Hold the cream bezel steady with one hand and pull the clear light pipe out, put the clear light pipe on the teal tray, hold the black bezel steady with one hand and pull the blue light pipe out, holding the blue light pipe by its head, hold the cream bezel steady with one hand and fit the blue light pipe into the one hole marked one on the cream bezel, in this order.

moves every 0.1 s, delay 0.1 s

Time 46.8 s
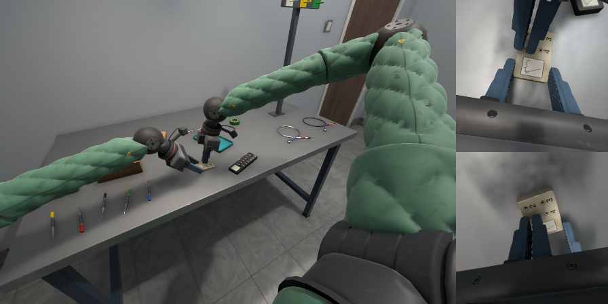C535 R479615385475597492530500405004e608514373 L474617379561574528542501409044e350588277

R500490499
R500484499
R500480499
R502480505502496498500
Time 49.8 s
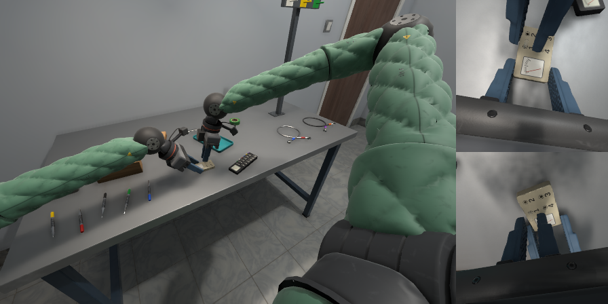C535 R479613385475596492530500405015e609512372 L474618379560574529543500410044e350587277

hold
R500500499
hold
R500498499500500500488
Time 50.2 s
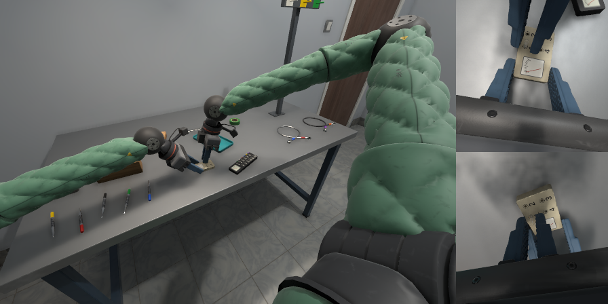C535 R479614385475596492531500405012e608512372 L474618379560574529543500410044e350588277

hold
hold
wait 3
R500496499e497504503
R500492499e499503502
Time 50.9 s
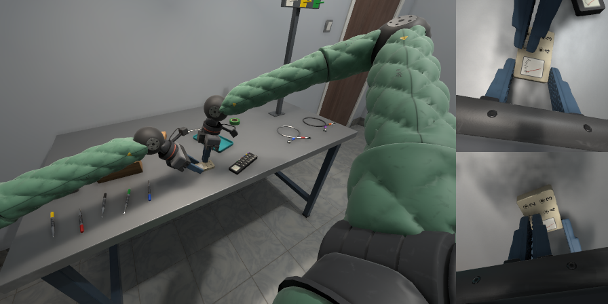C535 R479614385475596492531500405004e608512372 L474618379560574529543500410044e350588277

R500487499e499501501
R501484500501499499500
R503482505503495497500
R504481511505491495500 L500499498500500500515
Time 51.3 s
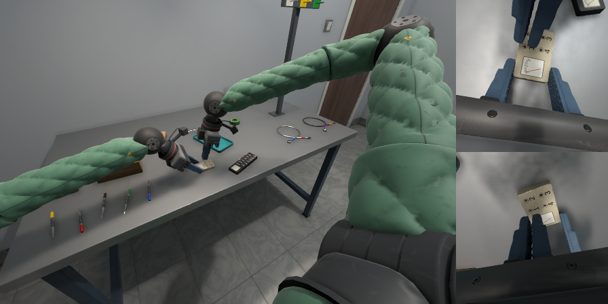C535 R479610385475597492531500405004e610512371 L474618379560574529543500410044e350588277

R506486517507488494500
R507492520508485492500 L500498499500500500514
R508496521508485492500e484494505
R508496522509485492500e485495505 L500495499
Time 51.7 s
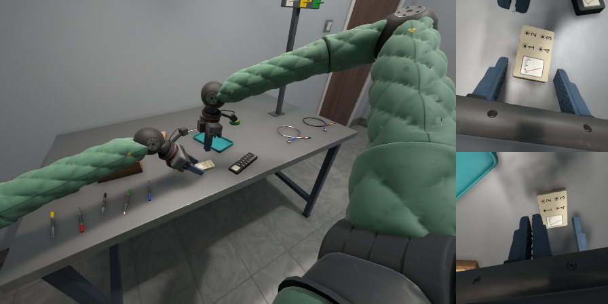C535 R482605392485599497547505412004e607507370 L474618379560574529543500410061e350588277

R508497521509485492500e485495505 L500490499
R508497521508485492500 L501483498500499500505
R508500521508485491500 L507477495499497501500
R508501522509485492500 L516473493497494503503
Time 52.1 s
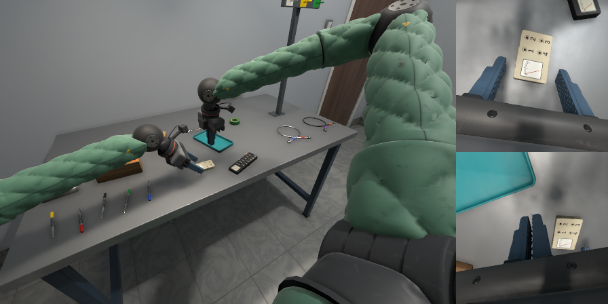C535 R485604402496600507567508426004e603505371 L475614379560574529543500410066e350586277

R508502522509485492500 L526478490496490506500
R508504522509484492500 L534487486494487508500
R507505522509484492500 L537495485494485509500
R506506522509485492500 L535500485494485508500
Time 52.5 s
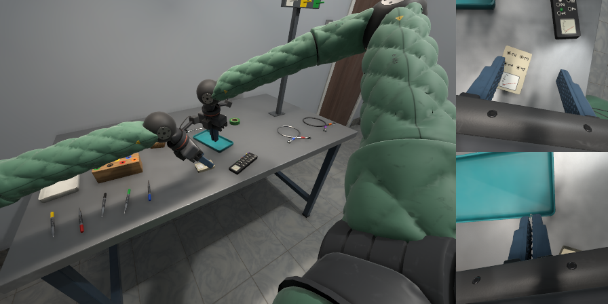C535 R489606412505598519583507444004e599502372 L485606375550581532555498417069e355573286

R505505520508486492500e486502507 L532503486494486507500
R505504517507487493500 L528504487495488507500
R504502512505491496500 L520503490497492505500
R502500507504495497500 L513501493498495503500
